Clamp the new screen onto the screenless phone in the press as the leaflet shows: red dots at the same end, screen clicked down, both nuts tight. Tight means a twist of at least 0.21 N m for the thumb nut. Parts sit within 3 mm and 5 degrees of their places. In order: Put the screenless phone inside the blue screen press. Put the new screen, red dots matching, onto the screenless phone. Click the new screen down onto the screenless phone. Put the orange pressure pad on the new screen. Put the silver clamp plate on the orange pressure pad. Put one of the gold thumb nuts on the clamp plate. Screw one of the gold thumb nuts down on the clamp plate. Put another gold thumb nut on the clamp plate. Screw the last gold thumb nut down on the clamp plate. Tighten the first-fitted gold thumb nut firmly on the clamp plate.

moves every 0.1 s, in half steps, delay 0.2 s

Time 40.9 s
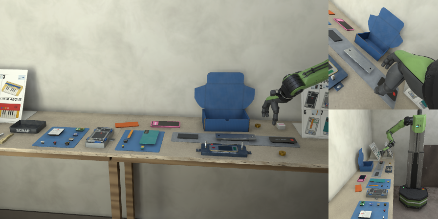C520 R617637593495600506485493599068t515505624i524588625m506588625r490540566e691559571

R547530528500514500500
R555536532498516501500
R563540536497518502500
R564540538498520504500
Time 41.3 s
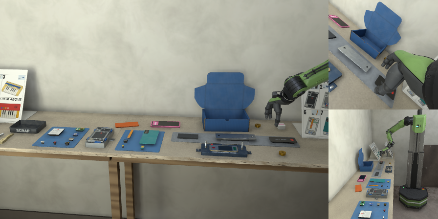C520 R623640596495600506490493599068t515505624i524588625m506588625r490540566e692557572

R564540538497522507500
R562538535497520507500
R541524523498514504500
R516508508
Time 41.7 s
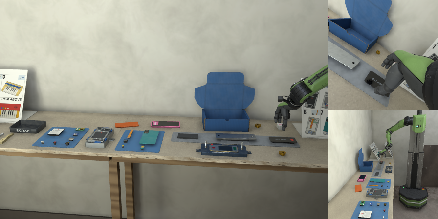C520 R637650605492600505506495600068t515505624i524588625m506588625r490540566e696555571

hold
hold
hold
R500500500500500500500
